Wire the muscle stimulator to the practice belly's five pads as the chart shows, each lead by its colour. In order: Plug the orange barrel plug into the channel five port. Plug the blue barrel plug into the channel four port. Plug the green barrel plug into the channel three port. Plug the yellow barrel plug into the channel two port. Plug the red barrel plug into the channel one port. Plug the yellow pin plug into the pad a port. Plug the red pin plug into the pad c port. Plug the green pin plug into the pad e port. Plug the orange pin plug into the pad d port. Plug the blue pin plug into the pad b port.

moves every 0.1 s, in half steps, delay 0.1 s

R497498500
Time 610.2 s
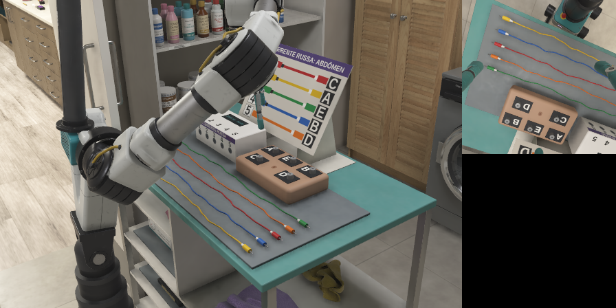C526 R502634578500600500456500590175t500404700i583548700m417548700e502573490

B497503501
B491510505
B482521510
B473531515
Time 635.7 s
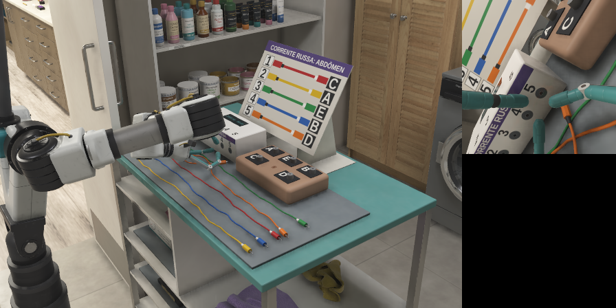C526 R482694648578531554475595482029t500479668i518511667m482511667e475625551

hold
hold
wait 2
R497498500500502503500t500504500i497498500m503498500
R497498500500504506500t500504498i496497498m504497498
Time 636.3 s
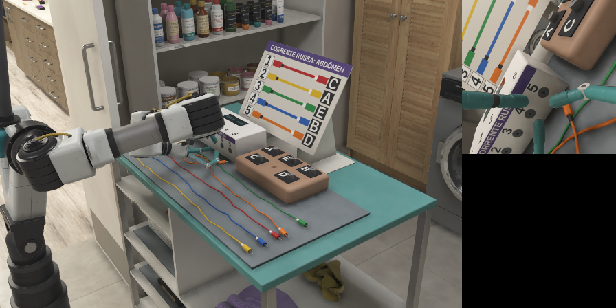C526 R482693648578531554475595482029t500479668i518511667m482511667e475623551

R496500499497512511500t500502500i499499500m501499500
R496502496496518518500t500503499i497498499m503498499
R493504496493524527500t500507497i493496497m507496497
R494504497493528533500t500501500i498499500m502499500
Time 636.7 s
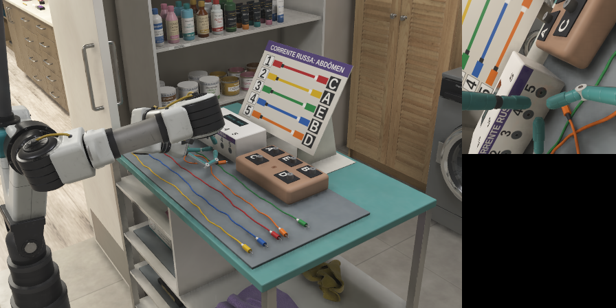C526 R482693647580537548467593483019t500484667i514508666m486508666e474624552

R497504500493532535500t500497502i503502502m498502502
R500506503493532535500e496510518
R503508506493532535500
R504510507493532535500
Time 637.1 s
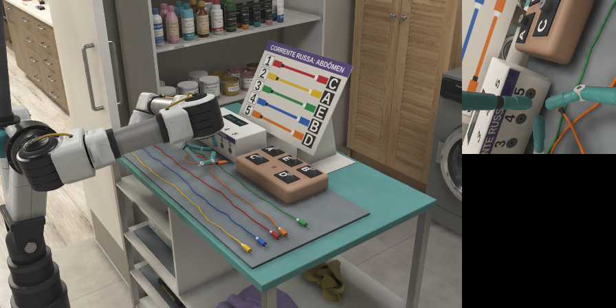C526 R481696646578553534449585486020t500483667i514508667m486508667e474625554

R506510508492532537500
R508510508492532537500
R510510507492532537500
R510510507493532535500
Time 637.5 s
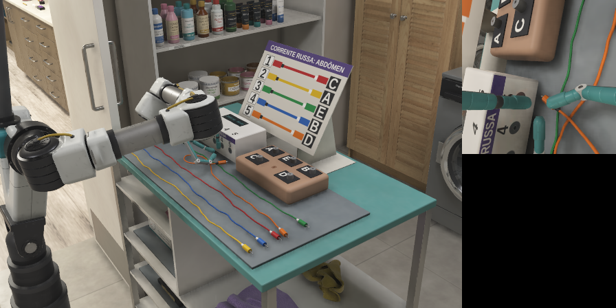C526 R482699646569571515429570495021t500483668i515509667m485509668e473628559

R510512507494532537500
R510512507493532535500
R508512506494530534500
R507510507493528530500
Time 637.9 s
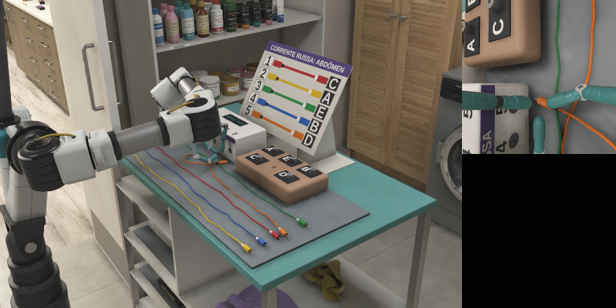C526 R483702646556583502417556505021t500483668i515509667m485509668e473631561

R504506504496520521500
R503504503497512514500
hold
R500498500500502503500
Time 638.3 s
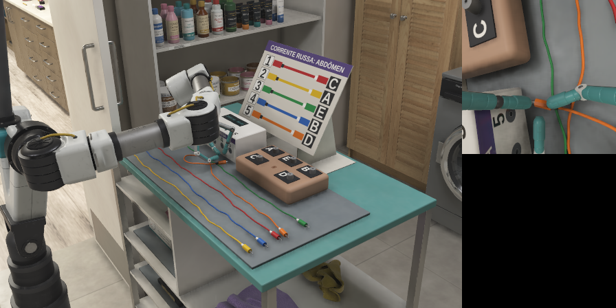C526 R484704646543590493411544515021t500483668i515509667m485509668e472634564

hold
hold
hold
R497506500500498494500
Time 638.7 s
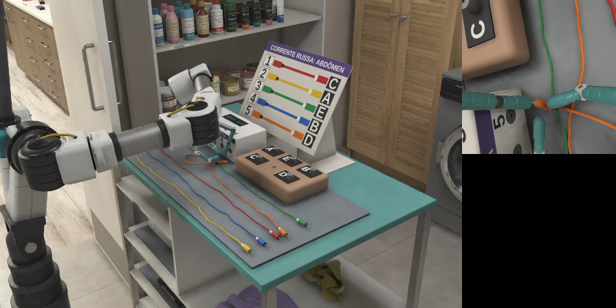C526 R484704646542591492411542516021t500483668i515509667m485509668e472634564

R496516501500496492500
R496526501499496490500
R496528501499496490500
R497526500
